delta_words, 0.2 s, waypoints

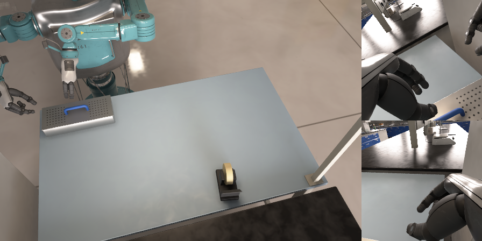R -573 914 704, 70 70 8, 12 0 -99, 14, tips 15 27 125, 15 67 125, 7 44 74. L -455 919 785, -25 96 -12, -30 4 95, 30, tips 15 -24 124, 22 -70 126, 4 -69 125. Base. Camera 1935, -1 82 57, 100 1 0

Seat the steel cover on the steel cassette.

R right 0 close 1t500499500i500500500m500500500 L up 2t500500500i500500500m500500500
